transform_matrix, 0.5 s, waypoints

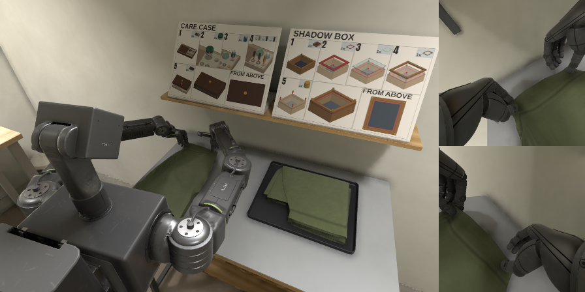R 717 -32 31, -6 20 -98, 99 16 -3, 21, tips 12 23 104, 18 57 105, 3 57 105, -11 58 102, -23 59 92. L 700 109 36, 0 -24 -97, -100 9 -2, 0, tips 14 -42 101, 14 -51 107, 3 -40 103, -10 -38 102, -23 -40 92. Base. Camera -197 -379 782, 76 26 -60, 30 -95 -3
right matrix: -0.147 0.987 -0.060 0.717 0.968 0.156 0.199 -0.032 0.206 -0.029 -0.978 0.031; gripper: 0.021; thumb: 0.012 0.023 0.104; index: 0.018 0.057 0.105; middle: 0.003 0.057 0.105; ring: -0.011 0.058 0.102; little: -0.023 0.059 0.092
left matrix: -0.095 -0.995 -0.002 0.700 -0.967 0.093 -0.239 0.109 0.238 -0.021 -0.971 0.036; gripper: 0.000; thumb: 0.014 -0.042 0.101; index: 0.014 -0.051 0.107; middle: 0.003 -0.040 0.103; ring: -0.010 -0.038 0.102; little: -0.023 -0.040 0.092
base: 0.000 0.000 0.000

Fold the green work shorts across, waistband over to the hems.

right matrix: -0.143 0.989 -0.033 0.719 0.976 0.146 0.159 -0.033 0.162 -0.010 -0.987 0.033; gripper: 0.038; thumb: 0.012 0.014 0.104; index: 0.018 0.063 0.105; middle: 0.003 0.064 0.105; ring: -0.011 0.065 0.102; little: -0.023 0.066 0.092
left matrix: -0.097 -0.992 0.077 0.699 -0.966 0.075 -0.247 0.106 0.240 -0.098 -0.966 0.057; thumb: 0.016 -0.055 0.095; index: 0.016 -0.031 0.100; middle: 0.004 -0.038 0.102
base: 0.000 0.000 0.001
